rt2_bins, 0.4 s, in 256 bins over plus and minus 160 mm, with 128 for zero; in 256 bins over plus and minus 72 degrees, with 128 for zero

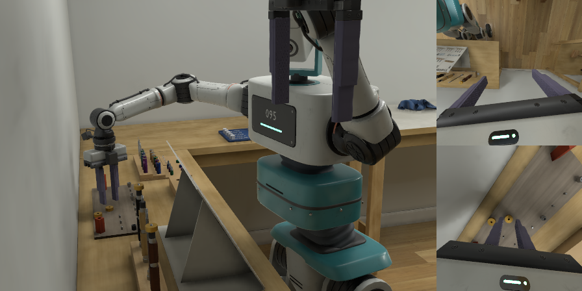R 451 -488 51, 0 0 -100, -94 -33 0, 34. L 383 485 508, 0 0 -100, 0 100 0, 128. Base. Camera 770 1033 635, -41 -87 -27, -90 43 -2

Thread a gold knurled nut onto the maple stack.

0 128 128 125 128 128 128 187 128 128 128 128 128 128 0 128 128 128
